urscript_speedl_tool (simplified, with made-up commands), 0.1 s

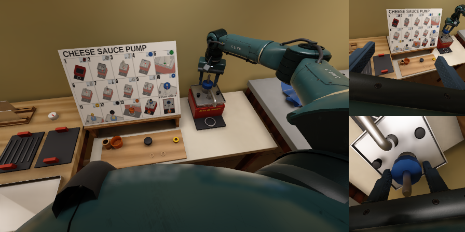R 161 482 578, 0 100 -1, -98 0 22, 57. L -378 112 37, 20 40 89, 97 6 -24, 110. Base. Head -25 52. Camera 644, 0 79 62, 100 0 0

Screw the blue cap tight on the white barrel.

right: speedl(in_tool([0.000, 0.000, 0.000, 0.02, -0.01, 1.92]), a=5)
right: rq_move(152)
left: speedl(in_tool([0.000, 0.000, 0.000, 0.00, 0.00, 0.00]), a=5)
left: rq_move(0)
set_base([0.000, 0.000, 0.00])
set_head([0.00, 0.00])
